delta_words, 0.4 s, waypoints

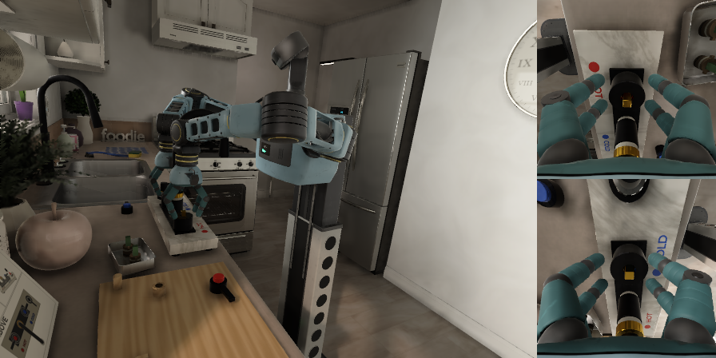R -314 308 961, 0 100 0, 87 0 49, 50, tips 19 -33 131, 19 33 131, -19 34 131, -19 -33 131. L -207 308 779, -1 100 0, -87 -1 -49, 50, tips 19 33 131, 19 -33 131, -19 -33 131, -19 33 131. Base. Camera 412, 2 24 97, 100 -9 0

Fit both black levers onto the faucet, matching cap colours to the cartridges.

R left 71 up 23 away 9 tipaway 0 open 1t500500500i500500500r500499500 L right 55 down 4 near 86 ccw 1 open 1t500500500i500500500r500501500
